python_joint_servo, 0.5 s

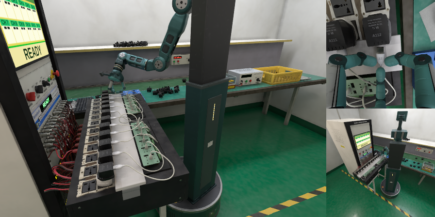R joints -33 17 85 47 -91 95, 395 320 157, 7 18 -98, 52 -85 -12, 17, tips 0 -17 136, 15 9 136, -13 7 135. Torso joints 791. Base. Camera -684 745 540, 72 -56 -41, -62 -79 -2
arm.servo_j([-0.575, 0.305, 1.491, 0.812, -1.583, 1.649])
arm.gripper.move(0.017)
arm.move_thumb(0.000, -0.017, 0.136)
arm.move_index(0.015, 0.009, 0.136)
arm.move_middle(-0.013, 0.007, 0.135)
torso.move(0.791)
base.move(0.000, 0.000, 0.000)

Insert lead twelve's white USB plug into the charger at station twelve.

arm.servo_j([-0.577, 0.316, 1.472, 0.820, -1.573, 1.657])
arm.gripper.move(0.013)
arm.move_thumb(0.000, -0.015, 0.135)
arm.move_index(0.012, 0.007, 0.135)
arm.move_middle(-0.013, 0.008, 0.134)
